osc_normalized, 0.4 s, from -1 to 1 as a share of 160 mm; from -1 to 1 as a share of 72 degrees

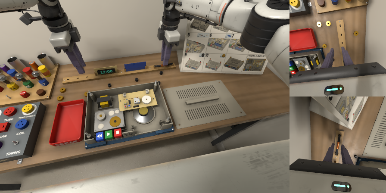R 631 -200 48, 0 0 -100, -100 -4 0, 28. L 591 185 98, 0 0 -100, 100 2 0, 33. Base. Head -10 55. Camera 141 -12 465, 56 -10 -82, -17 -99 0

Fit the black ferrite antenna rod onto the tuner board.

[-0.002, 0.002, -0.034, 0.000, 0.000, 0.000, 0.57, 0.000, 0.000, 0.000, 0.000, 0.000, 0.000, 0.49, 0.000, 0.000, 0.000, 0.000, 0.000]
